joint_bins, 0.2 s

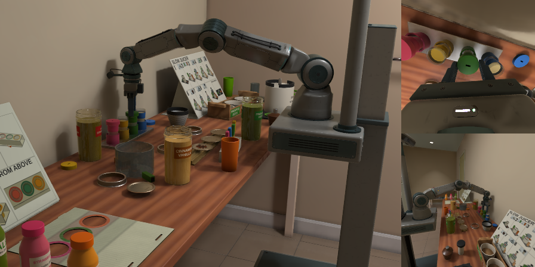R joints -18 68 -33 50 32 69 -27, 750 66 102, 1 0 -100, 32 -95 0, 51. Torso joints 556. Base. Camera -125 1772 569, 31 -91 -28, -94 -33 3

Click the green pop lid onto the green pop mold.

128 129 128 127 128 127 128 95 128 128 128 128
